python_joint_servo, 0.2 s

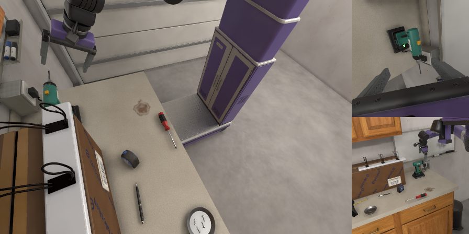R joints 24 102 -89 121 -108 99 8, 799 176 275, 51 -18 -84, 85 0 52, 110. Torso joints 496. Camera 682 755 667, -31 -48 -82, -90 43 9
arm.servo_j([0.418, 1.788, -1.550, 2.111, -1.891, 1.731, 0.148])
arm.gripper.move(0.110)
torso.move(0.496)

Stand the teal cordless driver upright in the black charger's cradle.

finish()
